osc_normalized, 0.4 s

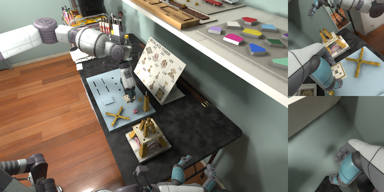R 648 -640 997, 90 31 -30, 32 -95 0, 45, tips 21 26 153, 30 91 154, 6 91 154. L 742 -103 850, 0 0 -100, 20 98 0, 30, tips 22 -24 153, 21 -95 154, 9 -55 79. Base. Camera 372 -719 1540, 44 57 -70, 78 -63 -2

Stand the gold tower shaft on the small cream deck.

[0.000, 0.000, 0.000, 0.000, 0.000, 0.000, 0.25, 0.000, 0.000, 0.000, 0.000, 0.000, 0.000, 0.000, 0.000, 0.000, -0.137, -0.530, 0.325, -0.009, 0.007, -0.013, 0.75, 0.000, 0.000, 0.000, 0.000, 0.000, 0.000, 0.000, 0.000, 0.000, 0.000, 0.000, 0.000]
